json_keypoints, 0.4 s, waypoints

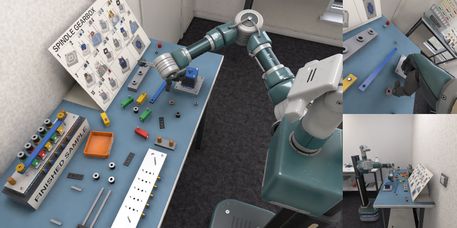R 523 -303 71, 0 0 -100, 1 -100 0, 27, tips 17 18 107, 16 76 108, 6 44 75, -10 40 66, -21 39 60. Base. Camera 256 466 915, 20 -58 -79, -94 -33 0
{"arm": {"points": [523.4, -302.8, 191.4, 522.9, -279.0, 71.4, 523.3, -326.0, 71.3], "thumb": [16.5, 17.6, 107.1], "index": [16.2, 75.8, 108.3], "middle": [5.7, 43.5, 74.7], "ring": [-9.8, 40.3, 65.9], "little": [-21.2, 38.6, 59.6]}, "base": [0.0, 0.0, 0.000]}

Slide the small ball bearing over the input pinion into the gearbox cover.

{"arm": {"points": [506.7, -264.3, 155.3, 505.6, -243.2, 35.5, 506.2, -282.8, 35.1], "thumb": [16.5, 23.7, 106.2], "index": [17.5, 69.2, 106.4], "middle": [5.8, 43.5, 72.7], "ring": [-9.8, 40.3, 63.9], "little": [-21.2, 39.6, 57.6]}, "base": [0.1, 0.2, 0.000]}
